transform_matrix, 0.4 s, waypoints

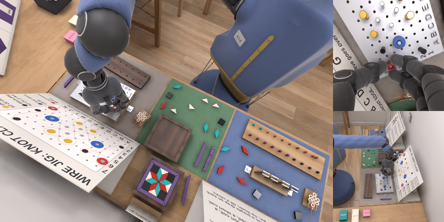R 786 -16 50, 0 1 -100, -100 -4 0, 2, tips 0 -13 176, 15 12 178, -15 11 178. Base. Camera 757 255 634, -22 -26 -94, -86 50 6
matrix: 0.038 -0.999 0.003 0.786 -0.999 -0.038 0.007 -0.016 -0.007 -0.003 -1.000 0.050; gripper: 0.002; thumb: 0.000 -0.013 0.176; index: 0.015 0.012 0.178; middle: -0.015 0.011 0.178
base: 0.000 0.000 0.000

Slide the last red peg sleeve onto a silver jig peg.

matrix: 0.039 -0.999 0.004 0.785 -0.999 -0.039 0.009 -0.015 -0.009 -0.004 -1.000 0.046; gripper: 0.000; thumb: 0.000 -0.006 0.173; index: 0.015 0.005 0.175; middle: -0.015 0.006 0.176
